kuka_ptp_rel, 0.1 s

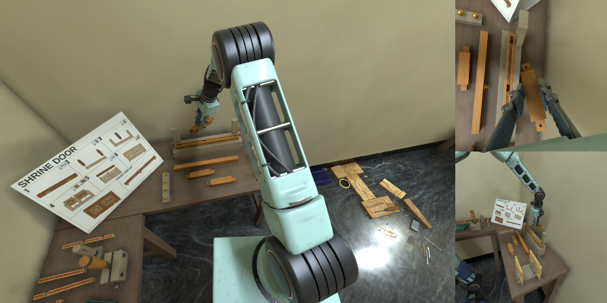R joints -19 52 -6 80 32 40 52, 634 246 166, 13 31 -94, 84 47 27, 29. Torso joints 425. Base. Camera -6 132 793, 60 -2 -80, -3 -100 0

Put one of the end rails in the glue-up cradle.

PTP_REL {A1 0.16, A2 -2.66, A3 0.16, A4 4.50, A5 -1.00, A6 -3.78, A7 -3.34}
GRIP(18.1)
